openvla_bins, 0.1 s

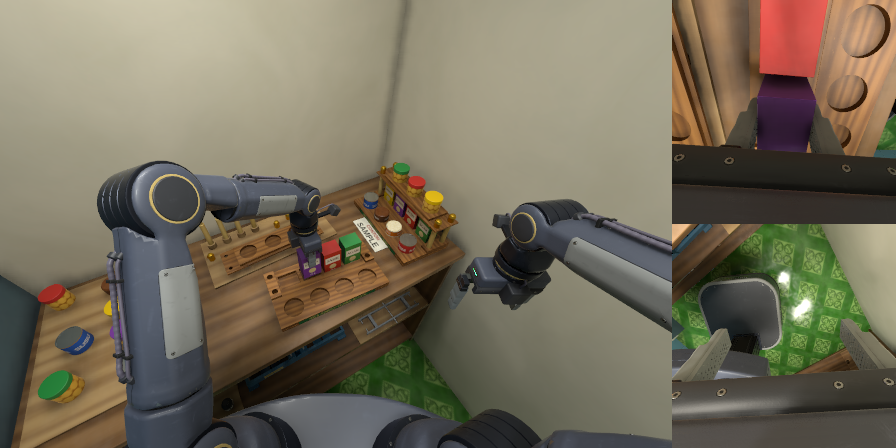R 292 155 533, 0 69 72, 100 1 -1, 110. L -80 94 774, 0 69 72, 42 65 -63, 43. Base. Head 1 46. Camera 726, 0 -69 -73

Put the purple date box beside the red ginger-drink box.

128 128 128 128 128 128 255 128 129 129 128 128 128 76 128 128 128 128 128
